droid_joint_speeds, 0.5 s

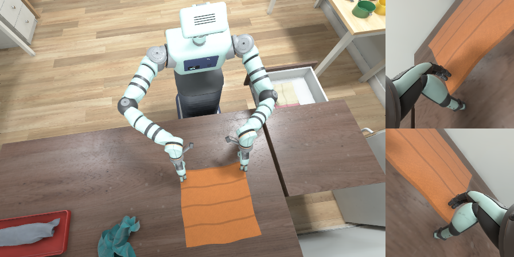R joints 95 57 -75 83 87 -75 76, 683 -187 816, -9 0 -100, 100 -1 -9, 67, tips 12 0 105, 18 78 105, 3 79 105. L joints 79 34 -40 78 73 -103 77, 684 111 816, -10 1 -100, -100 1 10, 66, tips 13 0 105, 18 -79 105, 3 -79 105. Torso joints 121. Base. Camera 858 -126 1756, -39 2 -92, 16 99 -4

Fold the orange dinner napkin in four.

[0.00, 0.00, 0.00, 0.00, 0.00, 0.00, 0.00, 0.19, 0.000, 0.000, 0.000, 0.000, 0.000, 0.000, 0.000, 0.000, 0.000, 0.00, 0.00, 0.00, 0.00, 0.00, 0.00, 0.00, 0.19, 0.000, 0.000, 0.000, 0.000, 0.000, 0.000, 0.002, 0.000, 0.001, 0.000, -0.064, 0.000, 0.000]
